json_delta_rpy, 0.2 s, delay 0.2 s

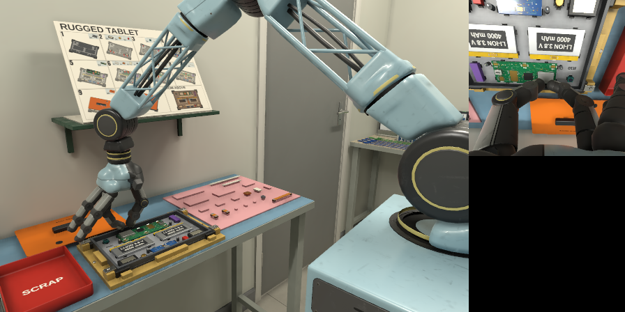R 763 187 62, 3 0 -100, 9 100 0, 3, tips 0 -16 175, 30 125 157, 0 10 176, -30 124 157. Base. Camera -9 570 461, 66 -71 -25, -73 -68 0

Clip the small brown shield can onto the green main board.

{"arm": {"position": {"x": -1.0, "y": -7.1, "z": 8.7}, "grip": 0.08, "thumb": {"thumb_x": 0.0, "thumb_y": -1.7, "thumb_z": 0.6}, "middle": {"middle_x": 0.0, "middle_y": 3.7, "middle_z": 1.1}}}
